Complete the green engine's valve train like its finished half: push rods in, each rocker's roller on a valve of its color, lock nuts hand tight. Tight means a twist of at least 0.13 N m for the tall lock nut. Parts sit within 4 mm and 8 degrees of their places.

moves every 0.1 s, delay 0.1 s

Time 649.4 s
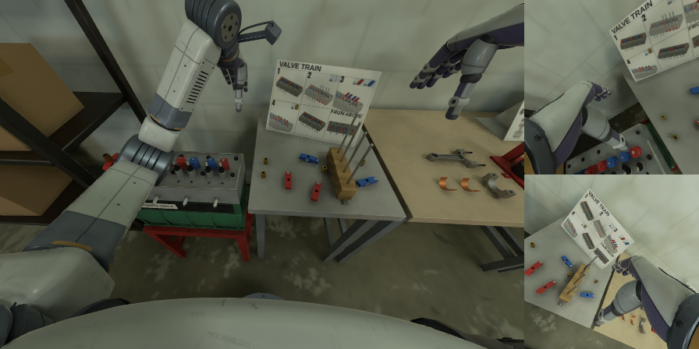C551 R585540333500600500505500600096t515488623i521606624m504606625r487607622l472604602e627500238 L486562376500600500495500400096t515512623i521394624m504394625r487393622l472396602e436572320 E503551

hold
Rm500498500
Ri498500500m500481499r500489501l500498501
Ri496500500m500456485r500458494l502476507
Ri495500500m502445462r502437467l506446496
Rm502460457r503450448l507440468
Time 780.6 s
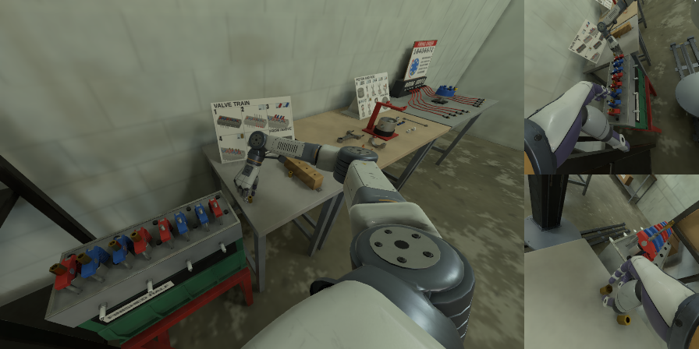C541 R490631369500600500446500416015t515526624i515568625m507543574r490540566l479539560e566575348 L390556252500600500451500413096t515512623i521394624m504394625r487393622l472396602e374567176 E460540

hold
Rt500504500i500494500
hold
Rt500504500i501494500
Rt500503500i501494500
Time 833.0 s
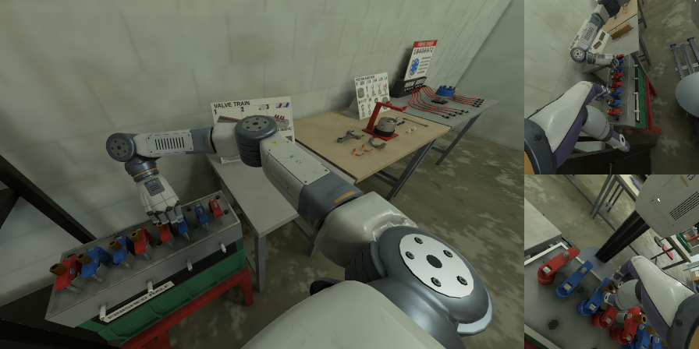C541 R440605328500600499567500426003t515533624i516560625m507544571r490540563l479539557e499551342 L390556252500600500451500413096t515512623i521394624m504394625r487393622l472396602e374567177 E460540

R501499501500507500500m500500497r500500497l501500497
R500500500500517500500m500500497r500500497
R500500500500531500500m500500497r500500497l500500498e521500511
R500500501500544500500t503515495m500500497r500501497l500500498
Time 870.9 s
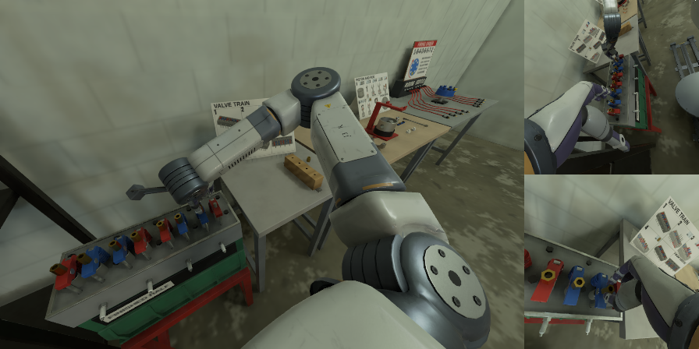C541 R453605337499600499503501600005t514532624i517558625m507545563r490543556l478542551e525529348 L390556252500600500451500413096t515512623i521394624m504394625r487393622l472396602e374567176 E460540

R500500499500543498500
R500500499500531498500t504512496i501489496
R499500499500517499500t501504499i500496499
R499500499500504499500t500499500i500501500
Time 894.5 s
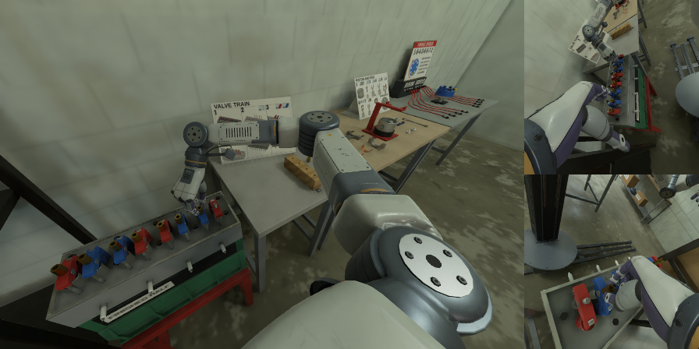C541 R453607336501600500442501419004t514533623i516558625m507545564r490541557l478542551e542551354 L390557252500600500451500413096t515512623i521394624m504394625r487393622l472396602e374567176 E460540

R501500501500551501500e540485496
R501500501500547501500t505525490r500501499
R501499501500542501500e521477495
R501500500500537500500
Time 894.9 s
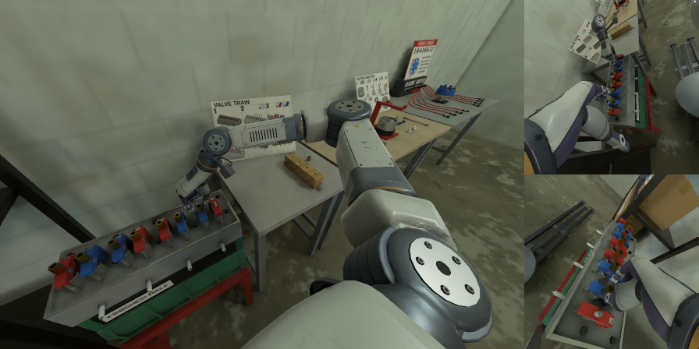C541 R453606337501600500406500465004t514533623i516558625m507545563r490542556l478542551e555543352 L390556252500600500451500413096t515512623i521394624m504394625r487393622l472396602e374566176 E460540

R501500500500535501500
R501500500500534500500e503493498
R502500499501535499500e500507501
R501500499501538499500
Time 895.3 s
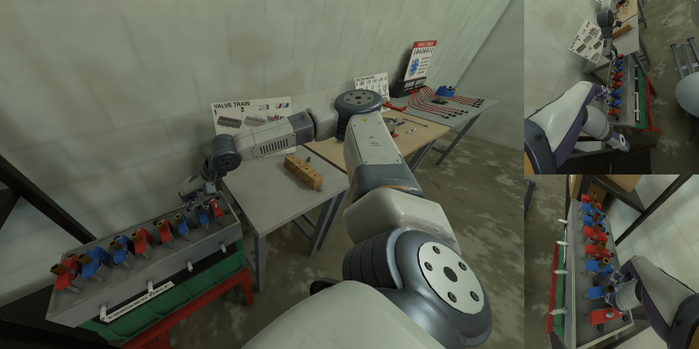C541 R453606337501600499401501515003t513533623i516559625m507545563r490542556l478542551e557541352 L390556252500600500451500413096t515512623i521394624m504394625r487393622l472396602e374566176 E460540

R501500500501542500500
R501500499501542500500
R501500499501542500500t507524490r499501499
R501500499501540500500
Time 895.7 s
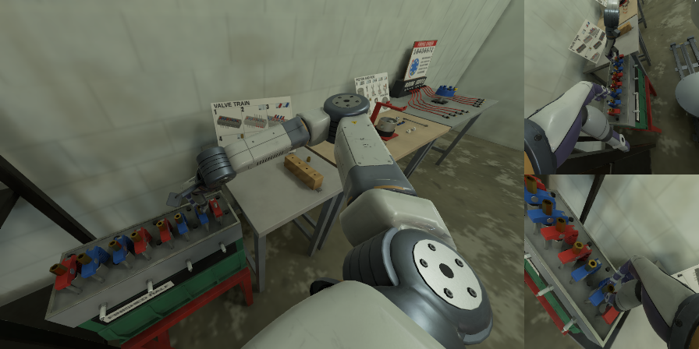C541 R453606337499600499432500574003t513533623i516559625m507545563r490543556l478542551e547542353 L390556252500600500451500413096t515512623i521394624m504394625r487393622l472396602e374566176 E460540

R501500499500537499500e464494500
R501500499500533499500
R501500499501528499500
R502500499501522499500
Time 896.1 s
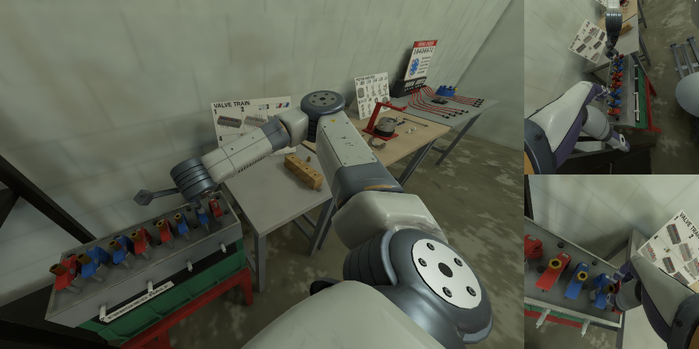C541 R453606337499600500471500596003t509534623i517558625m507545563r490543556l478542551e534541352 L390556252500600500451500413096t515512623i521394624m504394625r487393622l472396602e375566176 E460540

R502500499500516498500t513525490i504475488
R502500499500510498500
R502500499500505499500
Rt515525490
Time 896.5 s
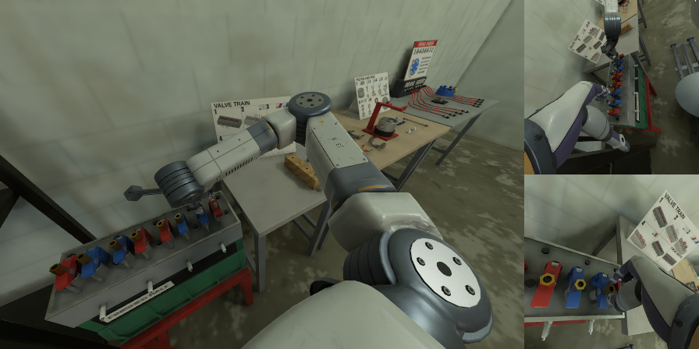C541 R453606337499600500482500598003t509533623i516558625m507545563r490543556l478542551e530541352 L390556252500600500451500413096t515512623i521394624m504394625r487393622l472396602e375566176 E460540

R502500499500501499500
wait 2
Rt512518494i503482493
Rt504505499i501495498
Rt500499500i499501500
R502498499t500496500i499503500
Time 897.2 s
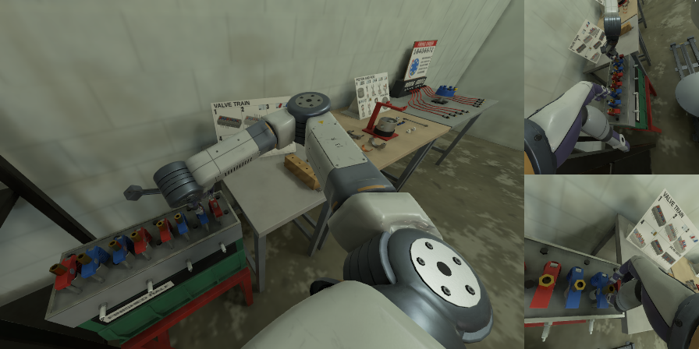C541 R453606337499600500483500599004t509533623i518559625m507545563r490543556l478542551e529541352 L390556252500600500451500413096t515512623i521394624m504394625r487393622l472396602e374566176 E460540

R502490499t500495500i498505500m500500501r500500501
R502480500t502498500i499501499m500500502r500499502l500499501
R504470503t503495501i499505500m500499505l500500503e509482498
R510467509500501500500t504497501m500497505r500498506l501498505
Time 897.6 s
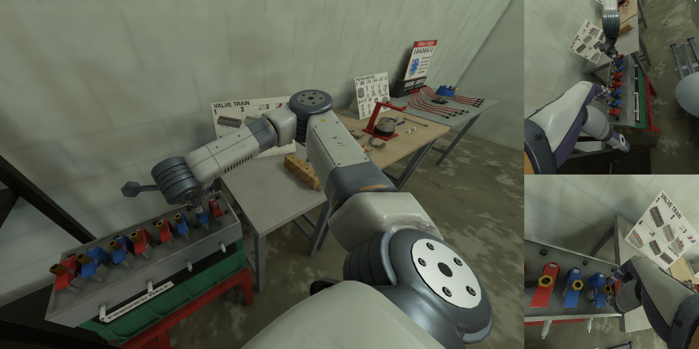C541 R454601337500600500483500599010t510529623i516564625m507545564r490542557l478541552e531537351 L390556252500600500451500413096t515512623i521394624m504394625r487393622l472396602e374566176 E460540

R523476522500503500500t503497501m500498505r500500504l500499503
R535489533500504500500t502499501m500499504r500499503l501498504
R542497539500505500500t502500500r500500502e554505500
R543500540500505500500m500500502r500500502l501499503e553506496
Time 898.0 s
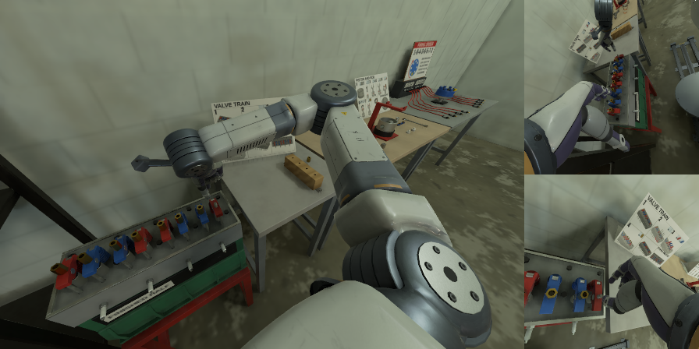C541 R465592347500600500488500599015t514525625i515568626m507542570r490541562l478539557e549536352 L390557252500600500451500413096t515512623i521394624m504394625r487393622l472396602e374566176 E460540

R542500539500504500500t501500500m500500502r500500502e551508493
R541500539500504499500r500500502e548510491
R541500539501505499500m500501502r500500502l500500501e544510489
R542501540501505500500e541512487
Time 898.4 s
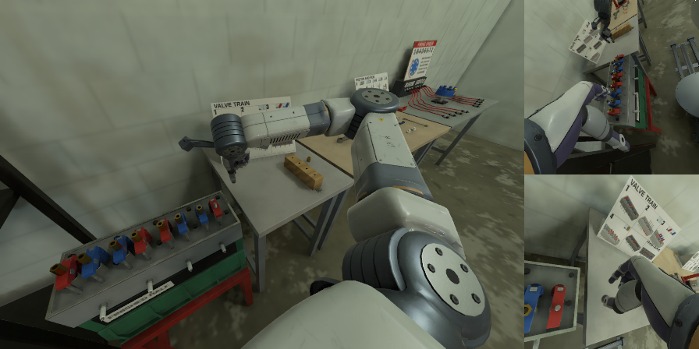C541 R483592364500600499494501600015t515525624i515568626m507542572r490541565l479539559e569540348 L390556252500600501451500413096t515512623i521394624m504394625r487393622l472396602e374567176 E460540

R542500540500505500500e539512486
R542500539500505500500e535510485
R542500539500505500500r500499501
R542500539501505500500
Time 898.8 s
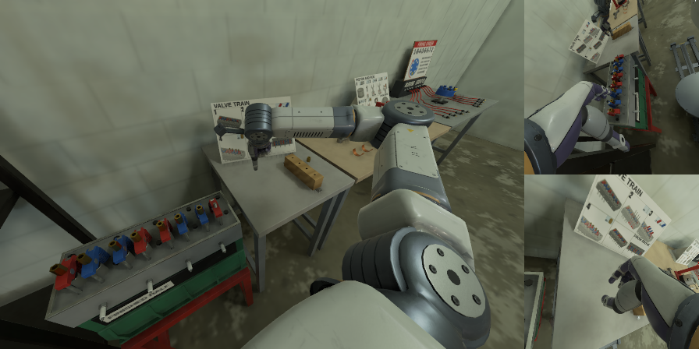C541 R503592383500600499502501600015t515525624i515568626m507543574r490541566l478539560e585545342 L390556252500600500451500413096t515512623i521394624m504394625r487393622l472396602e374566176 E460540

R541500539501505500500
R542500539501505500500
R542500539500504500500
R542500540500504500500
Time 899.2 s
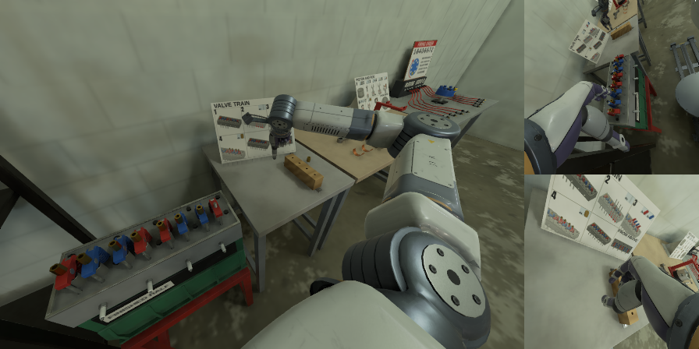C541 R518592398500600500508500600015t515525624i515568626m507543574r490540566l478539560e593549337 L390556252500600500451500413096t515512623i521394624m504394625r487393622l472396602e374566176 E460540

R541500539501505500500
R541500539501505499500
R541500539501505499500
R541500539501505500500e499498500
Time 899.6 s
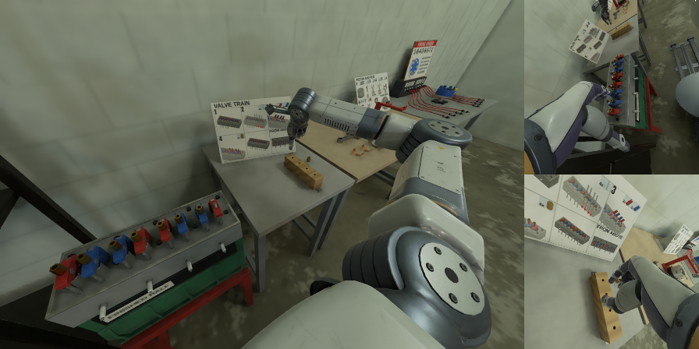C541 R536592415500600499515501599015t515525624i515568626m507543574r490540566l478539560e595550335 L390556252500600500451500413096t515512623i521394624m504394625r487393622l472396602e374566176 E460540

R542500539500505500500e497494501
R541501538500505500500e494496504
R539508537501504500500
R535518534501504500500
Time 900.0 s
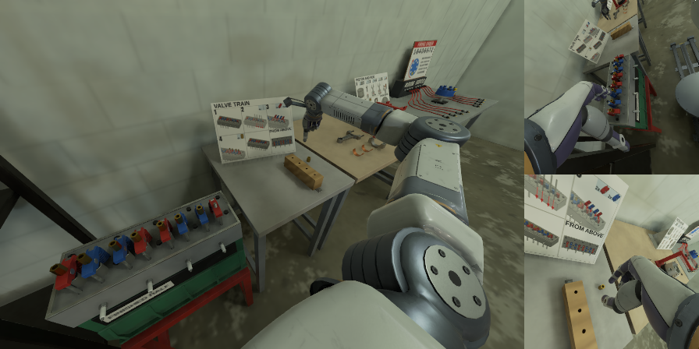C541 R556594433500600499522501597015t515525624i515568626m507543574r490540566l478539560e593549337 L390556252500600500451500413096t515512623i521394624m504394625r487393622l472396602e374566176 E460540

R524529525501503500500
R513538514
R506544506501501499500
R501544502
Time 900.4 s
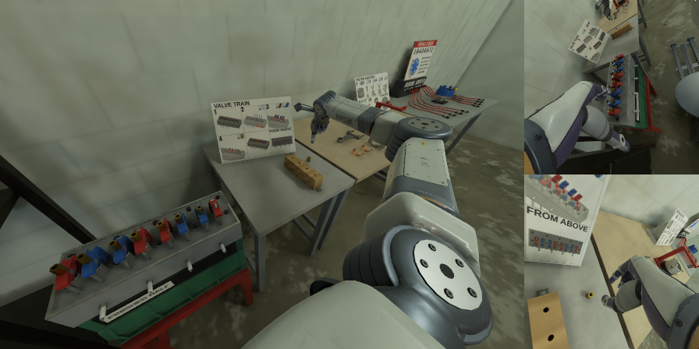C541 R563606440500600499525501597015t515525624i515568626m507543574r490540566l478539560e589552340 L390556252500600500451500413096t515512623i521394624m504394625r487393622l472396602e374566176 E460540

R499540500
R499533500e496505503
R500520500e497502503
R500508500e499501501
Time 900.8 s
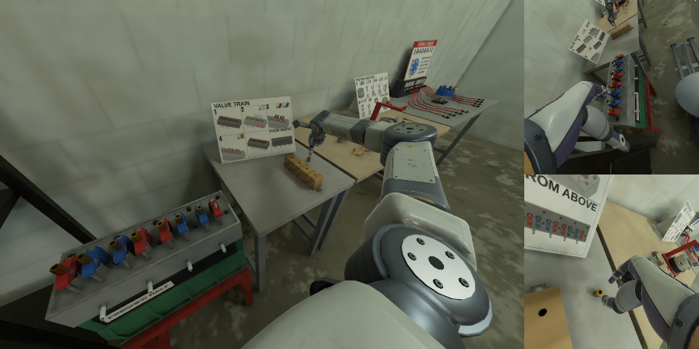C541 R564623440500600500526500597015t515525624i515568626m507543574r490540566l478539560e587555341 L390557252500600500451500413096t515512623i521394624m504394625r487393622l472396602e374567175 E460540

Re500501500
R499500500
hold
R500501500
hold
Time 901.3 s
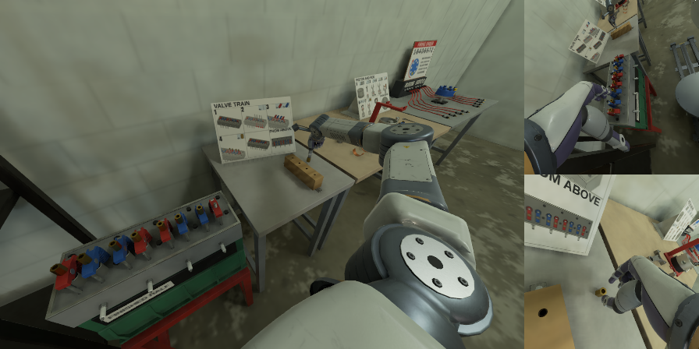C541 R563623440500600500526500597015t515525624i515568626m507543574r490540566l478539560e587555341 L390557252500600500451500413096t515512623i521394624m504394625r487393622l472396602e374566176 E460540

hold
hold
R500509499
R500517499
R500520499
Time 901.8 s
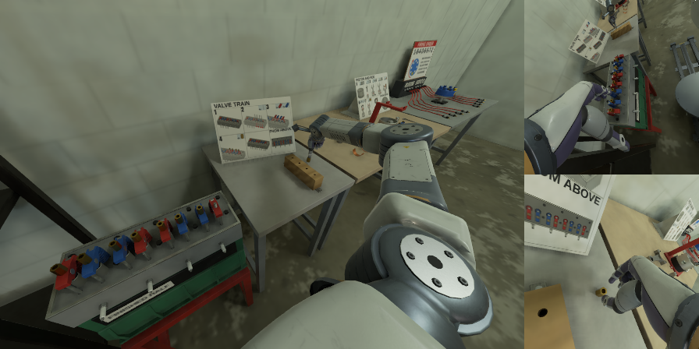C541 R563626440500600500526500597015t515525624i515568626m507543574r490540566l478539560e586556342 L390557252500600500451500413096t515512623i521394624m504394625r487393622l472396602e374567176 E460540

R500516500
R500509500
R500503500
hold
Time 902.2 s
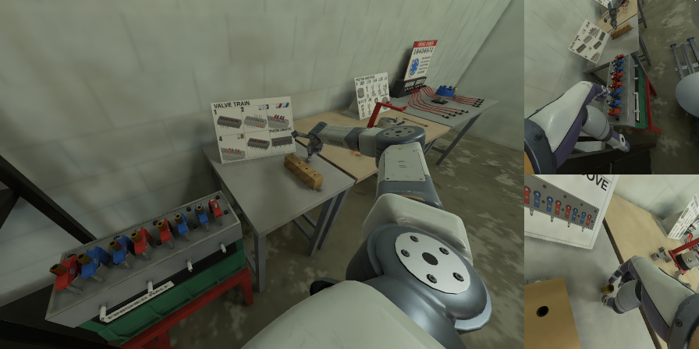C541 R563631440500600500526500597015t515525624i515568626m507543574r490540566l478539560e585557342 L390557252500600500451500413096t515512623i521394624m504394625r487393622l472396602e374566176 E460540

Rt500505500i500494500
hold
Rt500505500i500494500
Rt500505500i500494500
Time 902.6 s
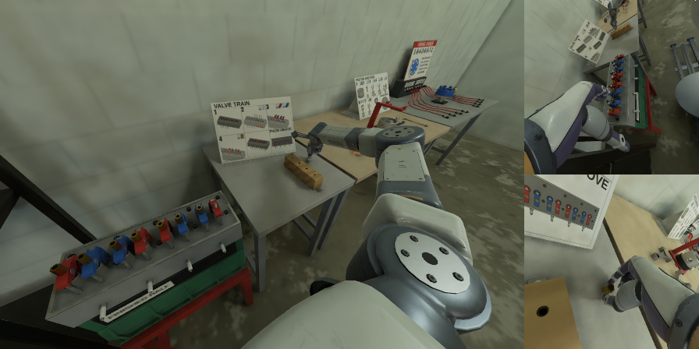C541 R564631440500600500526500597007t515531625i515562626m507543574r490540566l478539560e585557342 L390557252500600500451500413096t515512623i521394624m504394625r487393622l472396602e374566176 E460540

Rt500505500i500494500
Rt500502500i500498500
Rt500506498i501492497r500500499l501500499
Rt501512496i502486495m500500497r500500497l501500498
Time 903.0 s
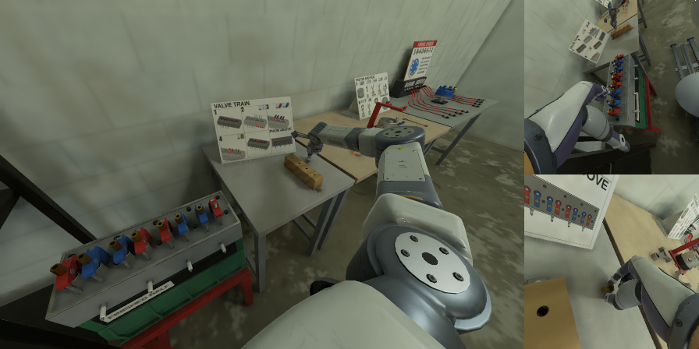C541 R564631440500600500526500597005t515532625i516559626m507543574r490540566l479539559e585557342 L390557252500600500451500413096t515512623i521394624m504394625r487393622l472396602e374566176 E460540

Rt502518494i503482493l501500497
Rt502518494m500500497r500500497
Rt502518494m500500497r500500497l501500497
Rm500500497r500500497
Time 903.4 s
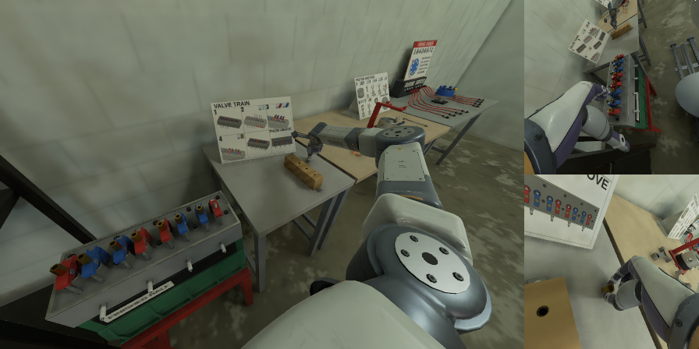C541 R564631440500600500526500597003t515533624i516559626m507543569r490540562l479539556e585557342 L390557252500600500451500413096t515512623i521394624m504394625r487393622l472396602e374566176 E460540

Ri503482493m500500497r500500497l500501498
R500498500m500500497r500500497l500500498
R500489500
R500478500m500500497r500501498l500501498
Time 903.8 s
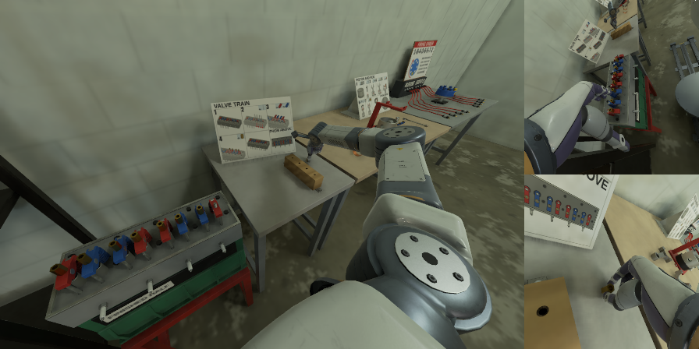C541 R564628440500600500526500597004t515533624i516559625m507544566r490539559l479539553e586556342 L390557252500600500451500413096t515512623i521394624m504394625r487393622l472396602e374566176 E460540

R500463500
R500451500e508487495 Le500500499
R499444499500499500500m500501498r500501499l500501499e507484495
R497444497499497500500e507488494
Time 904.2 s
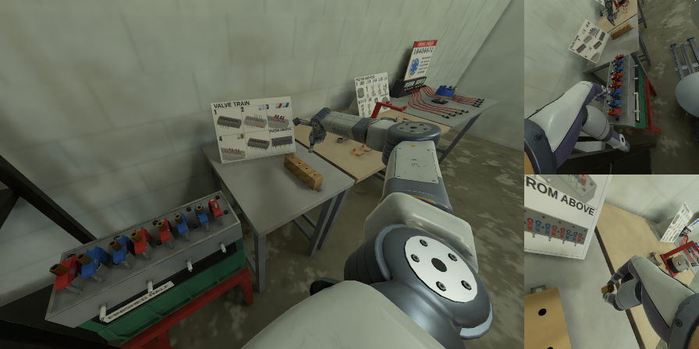C541 R563610440500600500525500597004t515533624i516559625m507544564r490541558l479541552e589551340 L390556252500600500451500413096t515512623i521394624m504394625r487393622l472396602e374566176 E460540

R493449493499492500500e508493494
R488456488500487500500r500501499l500501499e511495492
R484471485500483500500
R483486483500481500500
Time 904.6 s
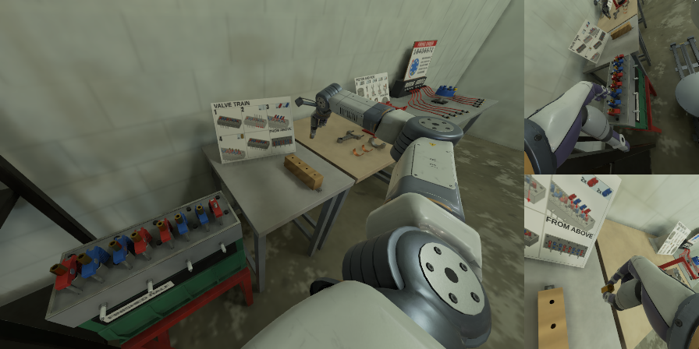C541 R558592435500600500505500600004t515533624i516559625m507545563r490542556l478542551e594549337 L390557252500600500451500413096t515512623i521394624m504394625r487393622l472396602e374566176 E460540

R482495483499481500500i503483494r499501499
R482498483499481501500
R482500483500480501500
R482500482500480500500
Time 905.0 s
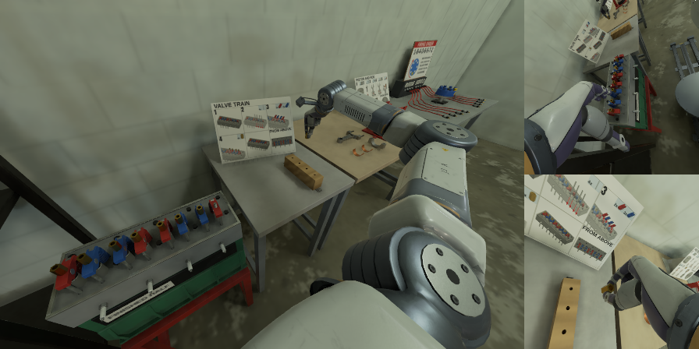C541 R551591428500600500479500598004t515533624i516559626m507545563r490543556l478542551e598551333 L390557252500600500451500413096t515512623i521394624m504394625r487393622l472396602e374566175 E460540

R482499482500481500500
R481499483500481501500
R482500483499481501500
R482500482499481500500
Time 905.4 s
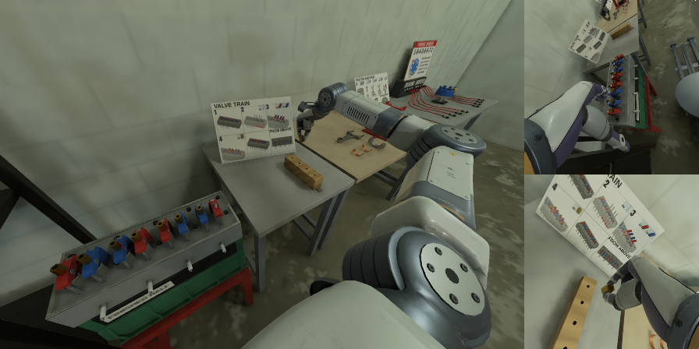C541 R543591420500600500453500588004t515533624i516559626m507545563r490543556l478542551e600552331 L390557252500600500451500413096t515512623i521394624m504394625r487393622l472396602e374566176 E460540

R482499482500481500500
R482499482500480500500
R482500482499480500500
R481500482499481501500
